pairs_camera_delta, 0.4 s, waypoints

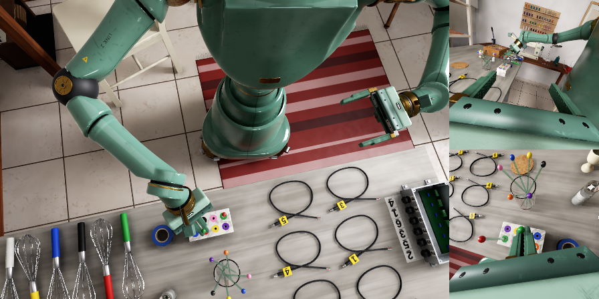R -58 212 798, 33 66 67, -80 57 -17, 3. L 337 -71 777, -95 32 -3, -32 -93 21, 110. Camera 956, 2 -26 -97

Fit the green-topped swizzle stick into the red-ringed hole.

R: position x=+0 y=+0 z=+0 grip=+17 | L: position x=+0 y=+0 z=+0
